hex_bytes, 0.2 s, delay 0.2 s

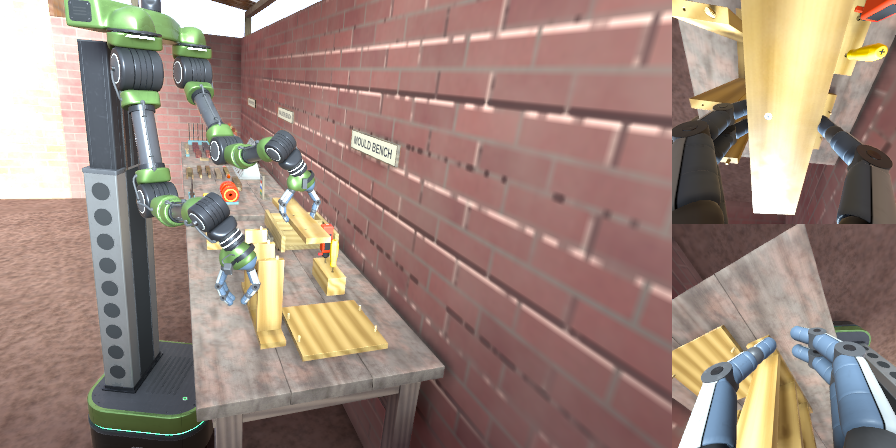R -209 542 973, 0 100 0, -100 0 0, 16, tips 0 -17 145, 12 16 147, -12 16 147. L -86 419 1317, 0 100 2, 93 0 37, 68, tips 0 43 145, 12 -42 146, -12 -43 146. Base. Camera 745, 3 31 95, 100 -8 0

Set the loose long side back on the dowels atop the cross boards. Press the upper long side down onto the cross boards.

800800800800800800DF8800800800800800800800800800800800800800800800944800800800800800800800800800800800800
